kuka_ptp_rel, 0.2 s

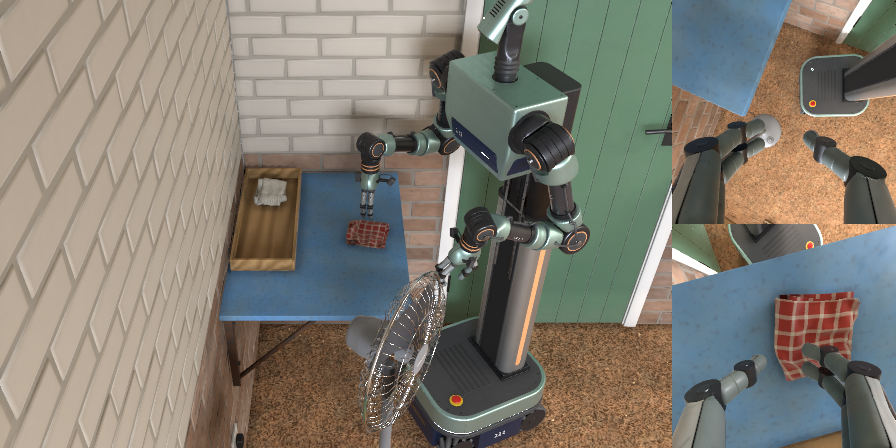R joints -19 17 129 20 -106 -42, 313 -274 888, 4 7 -100, 59 81 8, 38, tips 0 -28 146, 12 27 147, -12 27 147. L joints -26 3 144 18 -110 4, 272 172 944, 10 -25 -96, -99 7 -12, 42, tips 0 30 146, 12 -29 146, -12 -29 147. Torso joints 800. Base. Camera 1164 1383 2322, -31 -71 -63, -91 41 -1

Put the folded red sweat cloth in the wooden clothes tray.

R: PTP_REL {A1 -0.52, A2 3.09, A3 -0.38, A4 3.26, A5 1.65, A6 1.86}
R: GRIP(37.6)
L: PTP_REL {A1 0.10, A2 -5.37, A3 0.45, A4 -5.06, A5 -1.98, A6 -4.34}
L: GRIP(42.4)
SET_base({forward 0.2, left 2.4, turn_left 0.07})
